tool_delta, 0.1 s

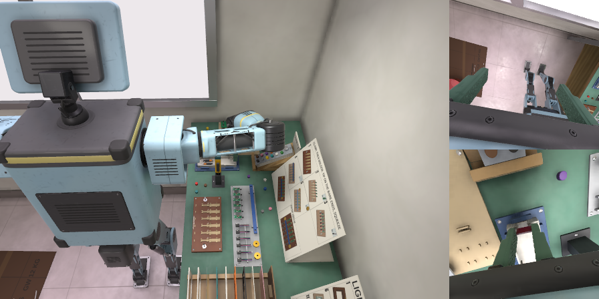R 55 1094 854, 1 99 -14, 2 -14 -99, 24. L -694 671 970, 0 100 0, 100 0 3, 110. Base. Camera 1146, 0 77 64, 100 0 0

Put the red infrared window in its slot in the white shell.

R501499504500500500497 L500500500 B500500500
